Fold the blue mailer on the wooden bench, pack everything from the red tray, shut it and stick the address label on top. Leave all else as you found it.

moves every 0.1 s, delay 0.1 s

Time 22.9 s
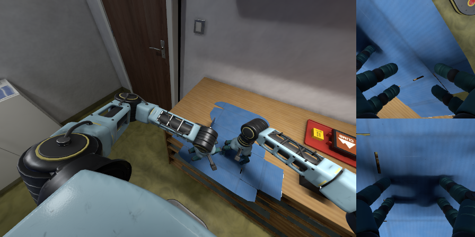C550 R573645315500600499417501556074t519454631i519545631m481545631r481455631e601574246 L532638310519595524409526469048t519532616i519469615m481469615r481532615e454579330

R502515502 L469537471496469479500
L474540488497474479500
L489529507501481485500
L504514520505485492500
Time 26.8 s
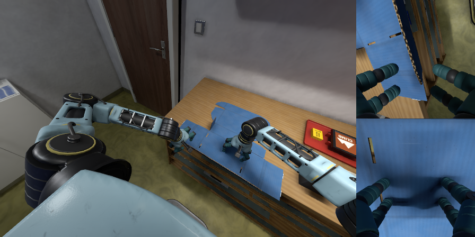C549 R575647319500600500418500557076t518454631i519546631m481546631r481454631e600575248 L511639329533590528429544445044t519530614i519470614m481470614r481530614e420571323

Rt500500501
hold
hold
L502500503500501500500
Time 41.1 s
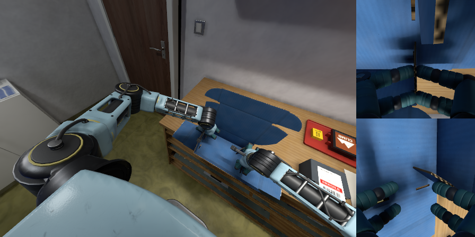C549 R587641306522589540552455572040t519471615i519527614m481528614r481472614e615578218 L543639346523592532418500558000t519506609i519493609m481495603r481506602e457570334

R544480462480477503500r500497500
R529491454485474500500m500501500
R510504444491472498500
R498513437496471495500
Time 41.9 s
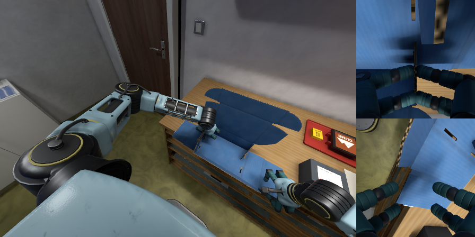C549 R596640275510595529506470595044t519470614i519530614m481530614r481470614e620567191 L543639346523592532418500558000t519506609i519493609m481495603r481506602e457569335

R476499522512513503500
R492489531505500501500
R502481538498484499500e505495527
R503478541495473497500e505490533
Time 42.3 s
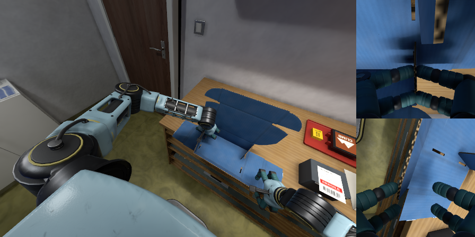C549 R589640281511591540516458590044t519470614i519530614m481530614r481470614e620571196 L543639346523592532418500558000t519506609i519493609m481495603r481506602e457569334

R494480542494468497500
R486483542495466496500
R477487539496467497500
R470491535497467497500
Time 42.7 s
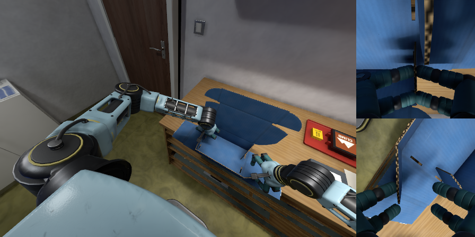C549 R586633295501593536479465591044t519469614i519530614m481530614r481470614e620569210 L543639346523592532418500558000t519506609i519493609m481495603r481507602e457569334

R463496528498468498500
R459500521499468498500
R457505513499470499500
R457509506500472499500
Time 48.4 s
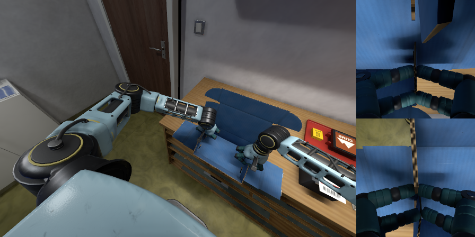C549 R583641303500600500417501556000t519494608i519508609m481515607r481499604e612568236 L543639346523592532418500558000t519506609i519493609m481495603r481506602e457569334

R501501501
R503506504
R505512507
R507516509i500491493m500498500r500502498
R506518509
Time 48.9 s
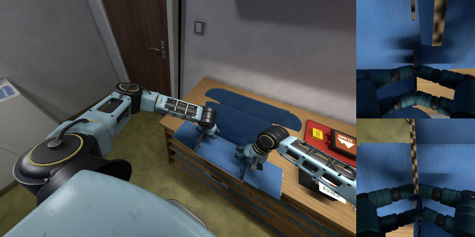C549 R584643305500600500417500556000t519494608i519507609m481515606r481499604e611569236 L543639346523592532418500558000t519506609i519493609m481495603r481507602e457569334

R505520508
R502520507
R496517508
R490514508
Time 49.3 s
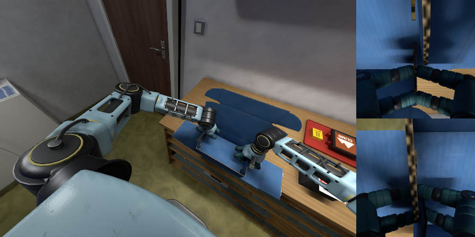C549 R585649308500600500417500556000t519495608i519507608m481515607r481500602e608572239 L543639346523592532418500558000t519506609i519493609m481495603r481507602e457569334

R486512507 L499514500
R485511505500500500500
R489513503
R493514501
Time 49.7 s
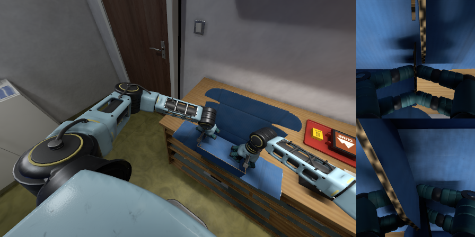C549 R581652310500600500417500556000t519494608i519508608m481515607r481498604e606574241 L543639346523592532418500558000t519506609i519493609m481495603r481506602e457569334

R497512500
Rm500495497r500503500
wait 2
L499509500t500496497i500505496m500503501r500496501
L499504500t500499499i500502499m500501500r500499500
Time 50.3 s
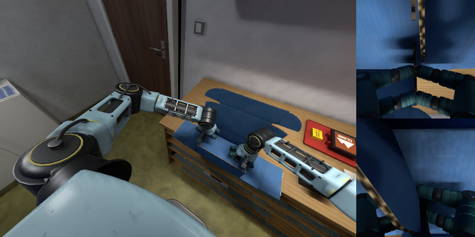C549 R581653310500600500417500556000t519494607i519507607m481514606r481498604e605575242 L543639346523592532418500558000t519506609i519493609m481495603r481506602e457570335

L499498500t500501500i500499500m500499500r500501500
L498493499498500502500t500503500i500497500m500497500r500503500
L491487497492500502500t500507500i500494499m500494501r500506501e492488503
L481482494484499502500t500517499i500483499m500484505r500516506e482486503
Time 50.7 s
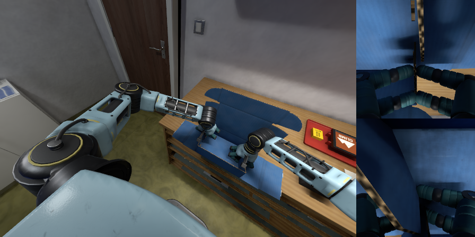C549 R580653310500600500417500556000t519494606i519507606m481514605r481498604e605574241 L542638345521593530418500558003t519509609i519490610m481493603r481508602e456568334

L468481491473499503500i500485499r500513505
L456484489467499502500t500509499i500490499m500489504r500510504
L443495494471500495500t500503500m500494502r500505502
L432509502480501487500i500500501m500497502
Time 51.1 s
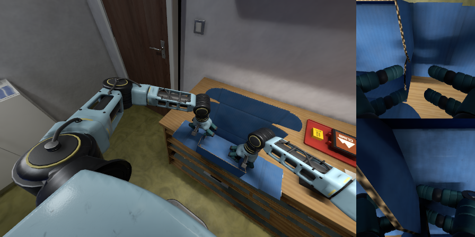C549 R580653310500600500417500556000t519494606i519507606m481514605r481498604e605574241 L533632341519598507418512555032t519524609i519476609m481480607r481521607e447565335

L425520509488501482500i500501500m500498501r500502501
L423525512491502481500
L427531513492501484500
L434539515493501488500
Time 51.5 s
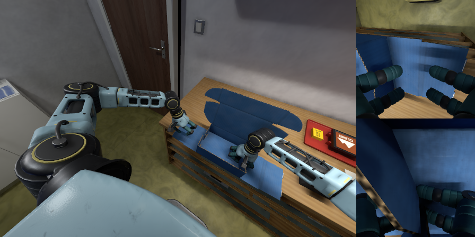C549 R581653309500600500417500556000t519494607i519507606m481514605r481498604e605574241 L506638343538591486424540552032t519524609i519476609m481476609r481524609e416563322

L442549517494501494500
L449556518494501499500
L453560517494502502500
L459558515495502503500e517521507
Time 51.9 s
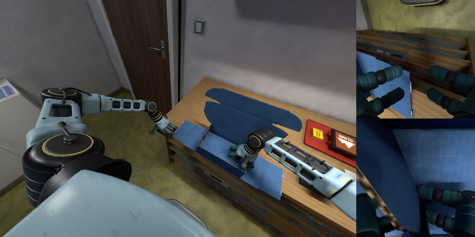C549 R581653310500600500417500556000t519494607i519507606m481514605r481498604e605574241 L486655349545587478428550549032t519524609i519476609m481476609r481524609e413567320

L483546505495502500500
L510531495496502498500
L529521487496502497500
L534512486496502497500
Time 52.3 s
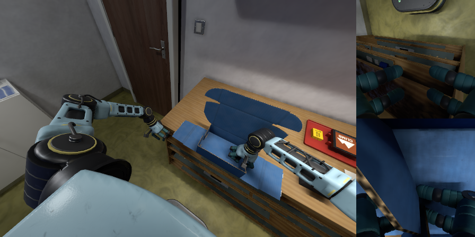C549 R581653309500600500417500556000t519494606i519507606m481514605r481498604e605575241 L480669350545585472430553547032t519524609i519476609m481476609r481524609e418573321

L526492489
L515468493
L510452495500500499500
L511447493
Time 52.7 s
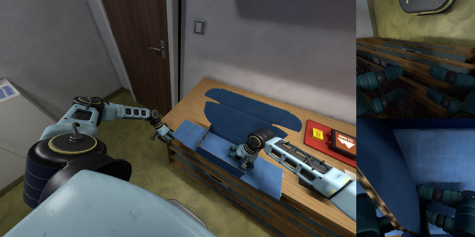C549 R580653309500600500417500556000t519494606i519507606m481514605r481498604e605575241 L489668346547583468432556547032t519524609i519476609m481476609r481524609e421574323

L517448491
L520453490
L516468492
L509484496m500499501
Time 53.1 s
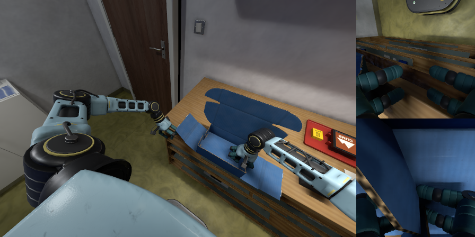C549 R581653310500600500417500556000t519494606i519507606m481514605r481498604e605575241 L495648343547583469432556547032t519524609i519476609m481477609r481524609e415566321

hold
L501499500
Lm500499500
Lm500499500
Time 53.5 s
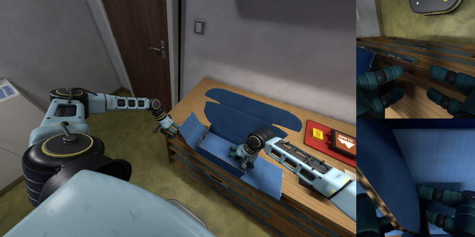C549 R581653310500600500417500556000t519494606i519507606m481514605r481498604e605575241 L496646343547582468432557546032t519524609i519476609m481476609r481524609e415566321

hold
hold
L501499500
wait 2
L514487497e504496504
L528475494e509494508
L540469492
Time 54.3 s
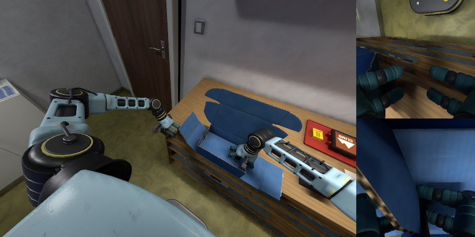C549 R581653310500600500417500556000t519494606i519507606m481514605r481498604e605575241 L497645342547582468432557546032t519524609i519476609m481476609r481524609e415566321

L546471493
L550476493
L551481493
L549486493m500500499
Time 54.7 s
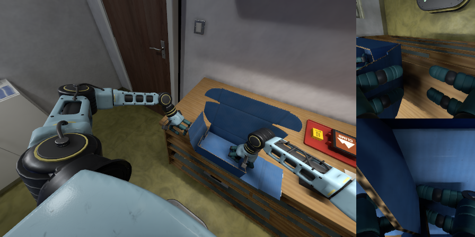C549 R581653310500600500417500556000t519494606i519507606m481514605r481498604e605575241 L515634340547582468432557547032t519524609i519476609m481475609r481524609e425565327

L544489493
L538491495i500499500
L533493496
L531496497
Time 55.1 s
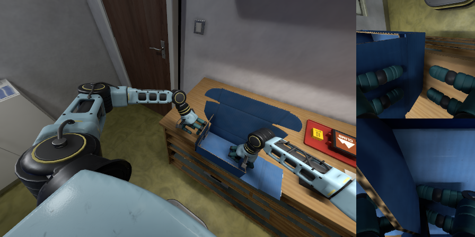C549 R580653310500600500417500556000t519494606i519507606m481514605r481498604e605575241 L528630338547582468432557547032t519524609i519476609m481476609r481524609e432567331

L529500496i500499501m500499501e526501507
L523509495501500502500i500498502m500498502
L515517495503500504500i500498502
L508520496506499508500
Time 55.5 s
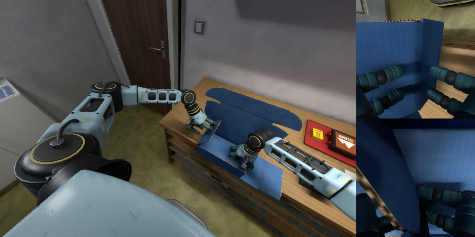C549 R581653310500600500417500556000t519494606i519507606m481514605r481498604e605575241 L538630336546583468432556547031t519524609i519478608m481477608r481524609e442568333

L505519497509499512500i500497502m500498502
L503515498511500516500i500498502m500498502
L502514499512500518500
L501516500513500519500
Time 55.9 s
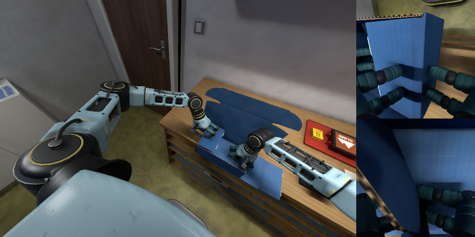C549 R580653310500600500417500556000t519494606i519507606m481514605r481498605e605575241 L540636335534591477425542551033t519524609i519475609m481475609r481524609e450567334

L500518500512500518500m500500501
L499520500511500516500i500500501
L499522501510500514500
L498523501509500513500
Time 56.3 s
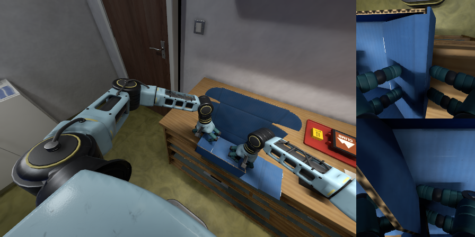C549 R580653310500600500417500556000t519494606i519507606m481514605r481498605e605575242 L540642335515598489419519556034t519524609i519475610m481475610r481524609e460566335

L498522501508500511500t500494500
L497516501t500490500e516501498
Lt500495498i500509496m500509496r500492497
L498503501499500498500t500493494i500517490m500517490r500485491
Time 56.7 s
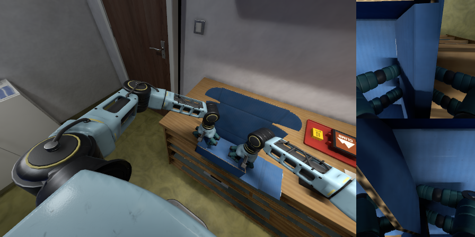C549 R580653310500600500417500556000t519494606i519507606m481514605r481498605e605575241 L539648336504600497418505556030t519520609i519474610m481475610r481524609e465566334

L498502501497500495500t500491492i500522485m500522485r500481487
L497501501495500493500i500518488m500518488r500484489
L498499501495500492500i500511493m500511493
L500498500495500492500t500488493i500507499m500507499r500484491
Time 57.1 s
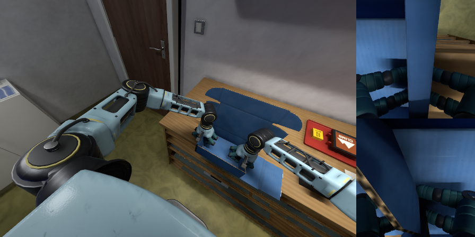C549 R581653309500600500417500556000t519494606i519507606m481514605r481498605e605575241 L538649336509599494418511556009t519515606i519491602m481491602r481515605e461567334

L500498500495500493500r500484491
L500498500496500494500m500507498
L500499499497500496500i500508495m500509495
Lr500486489
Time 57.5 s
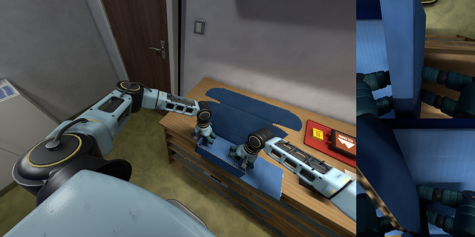C549 R580653309500600500417500556000t519494606i519507606m481514605r481498605e605575241 L538648337517598489419520555008t519512606i519489605m481489606r481512606e457568334

Li500508495m500509494
hold
hold
L501501499497501496500t500496497i500504498m500504498r500493495
L501503499494501491500t500501500i500500499m500501500r500501500
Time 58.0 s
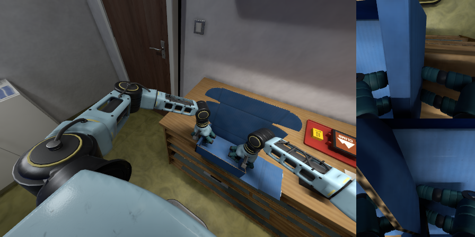C549 R580653309500600500417500556000t519494606i519507606m481514605r481498605e605575241 L538648337519597487419523555008t519513606i519489606m481488606r481512606e456569334

L501504499492500488500t500502500i500498500m500498500r500502500
L501505499491500487500t500503500i500497500m500497500r500503500
L501506499491500487500
L501506500491500487500
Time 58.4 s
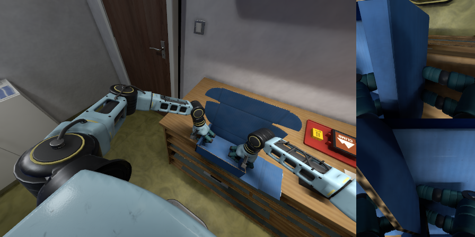C549 R580653310500600500417500556000t519494606i519507606m481514605r481498605e605575241 L538649336533592478424539552015t519516607i519485606m481485606r481515606e451572333

L500507500494500491500
L499509500
L499511500m500500499r500500501
L499512500
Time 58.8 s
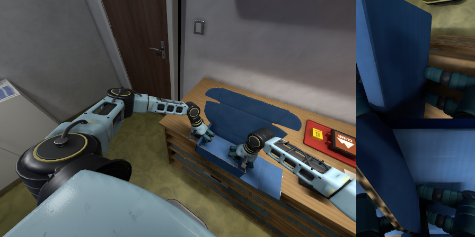C549 R580653310500600500417500556000t519494606i519507606m481514605r481498605e605575242 L539649337539589474427547550017t519517607i519484606m481484606r481516605e449574333

Li500501499
Lt500499499
hold
R498509499
Lr500499502
Li500502500m500501500
hold
Rt500504499i500494497m500497499r500503499
R498506499t500501500i500498499m500499500r500501500 Lt500498498m500502500
R499504499t500499500i500501500m500501500r500499500 Lr500499501
R499501499t500497500i500503500m500503500r500497500
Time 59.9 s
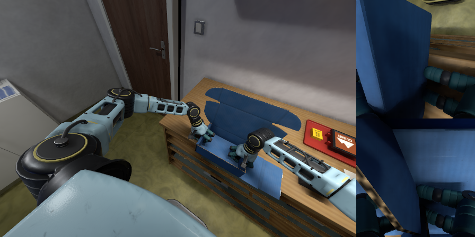C549 R580653310500600500417500556000t518494606i519508606m481514605r481497605e605575242 L539649337539589475427546550017t519517607i519484606m481484606r481516606e449574333

R500498499t500495500i500505500m500505500r500495500
R503495498t500485502i500515502m500513507r500481503
R507493497500501500500t500483502i500518502r500480503 Li500502499
R511493496t500482502i500512502m500506504r500485503
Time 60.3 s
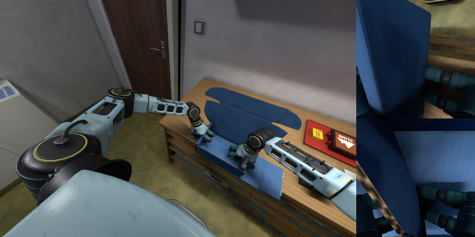C549 R580652309500600500417500556010t518487607i519514607m481519606r481491606e605574241 L539650337539589475427546550016t519517607i519485606m481485606r481516607e449574333

R512492495t500494501i500504501m500504502 Lm500501500r500499500
R511484496t500500501m500501500r500498501 Li500502500
R510472496501499502500m500499499
R508453496506497510500m500498498e520480477 Lr500499500
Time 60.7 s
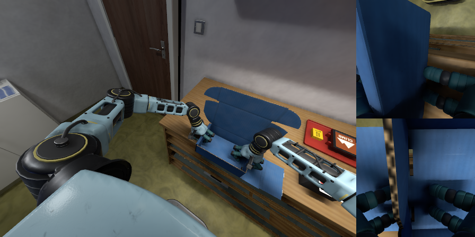C549 R585648307500600500418500557033t518475609i519524609m481527611r481476609e609571237 L539650337539588475427547550015t519517607i519485605m481485606r481516607e448574332

R509442491511496518500 Lt500501501i500499503m500499503r500501502
R516452476512498520500 L498508500501500503500t500500501i500500502m500501502r500499501
R524475459509501518500 L498506501504501508500t500499501i500501501m500502501r500498501
R530498444506503515500m500499500 L498506501507501512500m500502499e518492504
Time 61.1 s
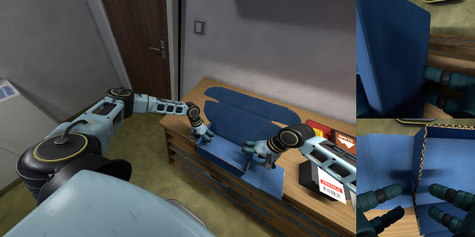C549 R587631304485598510417482553032t518476609i519524609m481525609r481476609e616566226 L539650336539589475427546550017t519517607i519484607m481484608r481516607e449574332

R534510436504505513500 L498506501509500515500e521490504
R535516432503506512500 L498507500510500517500t500501500i500501500m500499500r500501500e526490503
R536519432503506511500 L498506500511500518500i500499501e529491502
R534528438503505509500 L497505500512500518500t500502501m500498501r500502501
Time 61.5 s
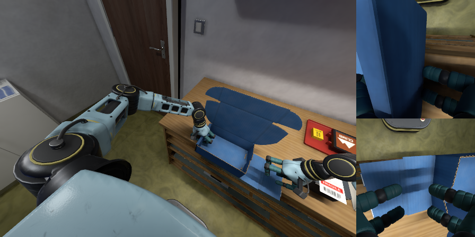C549 R599633280468593519426463556032t518476609i519524609m481524609r481476609e620564192 L537651337521597485420526555015t519516608i519486607m481485607r481515608e457570333

R533538447503502507500 L498502501512500517500i500497502m500497502r500502502
R530551458503499505500 L497502501512500517500
R530561467504497504500 L498504501512500518500i500498501r500501501
R529567472504496502500 L498505501513500518500
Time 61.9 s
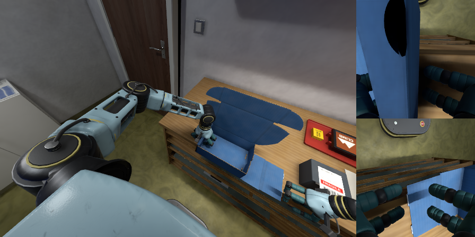C549 R611647263460589523430454555032t518476609i519524609m481524609r481476609e618565183 L537652338501600499418502557020t519518609i519482609m481482609r481517609e467567333

R527565477504496501500 L498506500512500517500
R512552491505497502500e498523519 L498507500509500513500
R495536509505499503500
R481522523506500503500
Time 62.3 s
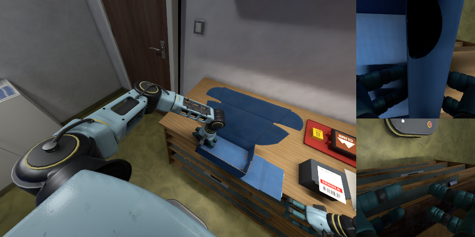C549 R618668257455586526430448549032t518476609i519524609m481524609r481476609e617574190 L536652338485598511419482555019t519518609i519483608m481483608r481518609e475567332

R477515526505501503500 Lt500498500i500500501m500500501r500499499
R483509519504501502500 Lt500498499i500503499m500503499r500495497
R490504510 Lt500494497i500508496m500509496r500490494
Lt500491494i500513492m500513492r500486491
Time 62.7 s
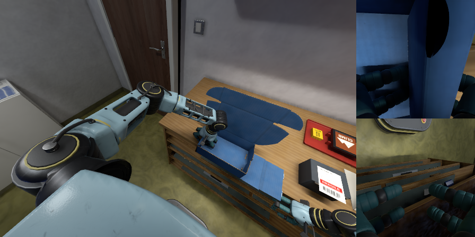C549 R612673264453582531432443547032t518476609i519524609m481524609r481476609e616578193 L536652338484598512419480555017t519517608i519484607m481484608r481516608e475567332

Lt500493495i500511493m500511493r500490493
Lt500498499i500505498m500505497r500494497
R499496500 Lt500501501i500500501m500500501r500499500
R498481501 Lt500503502i500498502m500498502r500501501
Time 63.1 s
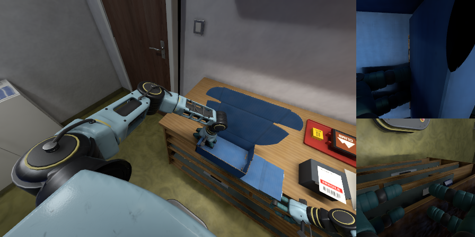C549 R611673265453582532432443547032t518476609i519524609m481524609r481476609e616578193 L536653338483598512419479555008t519512606i519489605m481488606r481512606e475567331

R497463502
R493451505 Lt500501500m500499501
R489447507 Lt500499499i500500501m500501500r500498499
R485448512 Lt500498499i500501500m500502500r500497499
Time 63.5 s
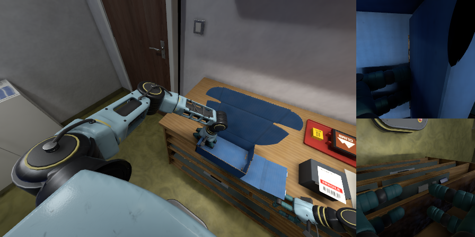C549 R610663265453582532432443547032t518476609i519524609m481524609r481476609e617573189 L536652338483598512419479555012t519515608i519488606m481487606r481513607e475567331

R482452514m500501500 Lt500498499i500502500m500502500r500496498
R486467512 Lm500502500
hold
R497495503 Lr500498499
